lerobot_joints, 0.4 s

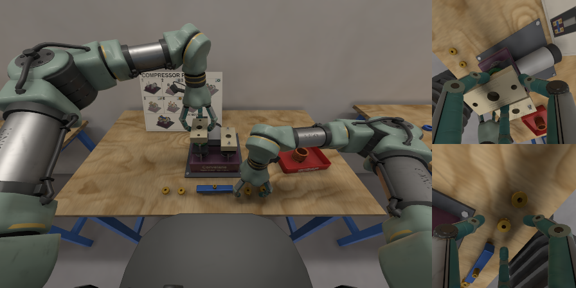R joints 86 35 -93 129 -130 106 61, 368 -120 39, 0 0 -100, -100 0 0, 76, tips 0 -46 147, 40 23 146, -40 23 146. L joints 107 18 -93 84 -113 114 29, 527 58 204, 0 0 -100, 100 2 0, 58, tips 0 36 145, 33 -17 146, -33 -17 146. Torso joints 293. Base. Head 0 45. Camera 108 0 530, 70 0 -71, 0 -100 0
{"right_j1.pos": 85.6, "right_j2.pos": 34.6, "right_j3.pos": -93.2, "right_j4.pos": 129.3, "right_j5.pos": -130.4, "right_j6.pos": 106.4, "right_j7.pos": 61.1, "right_grip.pos": 54, "right_thumb_x.pos": 0.0, "right_thumb_y.pos": -46.2, "right_thumb_z.pos": 146.7, "right_index_x.pos": 39.6, "right_index_y.pos": 22.9, "right_index_z.pos": 146.2, "right_middle_x.pos": -40.1, "right_middle_y.pos": 23.2, "right_middle_z.pos": 146.2, "left_j1.pos": 106.6, "left_j2.pos": 17.9, "left_j3.pos": -93.2, "left_j4.pos": 84.1, "left_j5.pos": -112.7, "left_j6.pos": 114.5, "left_j7.pos": 29.3, "left_grip.pos": 41, "left_thumb_x.pos": 0.0, "left_thumb_y.pos": 36.4, "left_thumb_z.pos": 145.5, "left_index_x.pos": 33.0, "left_index_y.pos": -17.3, "left_index_z.pos": 146.3, "left_middle_x.pos": -33.0, "left_middle_y.pos": -17.3, "left_middle_z.pos": 146.4, "t1.pos": 292.8, "forward.pos": 0.0, "left.pos": 0.0, "turn_left.pos": 0.0, "pan.pos": 0.1, "tilt.pos": 45.1}

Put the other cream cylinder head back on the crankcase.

{"right_j1.pos": 85.6, "right_j2.pos": 34.4, "right_j3.pos": -93.2, "right_j4.pos": 129.0, "right_j5.pos": -130.4, "right_j6.pos": 106.4, "right_j7.pos": 61.1, "right_grip.pos": 53, "right_thumb_x.pos": 0.0, "right_thumb_y.pos": -46.2, "right_thumb_z.pos": 146.8, "right_index_x.pos": 39.9, "right_index_y.pos": 23.0, "right_index_z.pos": 146.2, "right_middle_x.pos": -39.9, "right_middle_y.pos": 23.0, "right_middle_z.pos": 146.2, "left_j1.pos": 106.7, "left_j2.pos": 18.1, "left_j3.pos": -93.2, "left_j4.pos": 84.1, "left_j5.pos": -112.6, "left_j6.pos": 114.6, "left_j7.pos": 29.1, "left_grip.pos": 30, "left_thumb_x.pos": 0.0, "left_thumb_y.pos": 26.9, "left_thumb_z.pos": 142.5, "left_index_x.pos": 8.1, "left_index_y.pos": -10.1, "left_index_z.pos": 138.2, "left_middle_x.pos": -9.1, "left_middle_y.pos": -9.8, "left_middle_z.pos": 138.3, "t1.pos": 292.8, "forward.pos": 0.0, "left.pos": -0.1, "turn_left.pos": 0.0, "pan.pos": 0.2, "tilt.pos": 45.0}
